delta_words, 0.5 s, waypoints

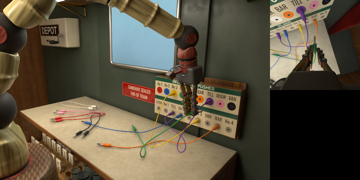R 221 277 763, 17 98 11, 49 1 -87, 14. Base. Camera 486, 0 25 97, 100 -1 0

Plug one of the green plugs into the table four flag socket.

R right 114 down 78 near 16 ccw 16 tipright 1 close 14 B500500500
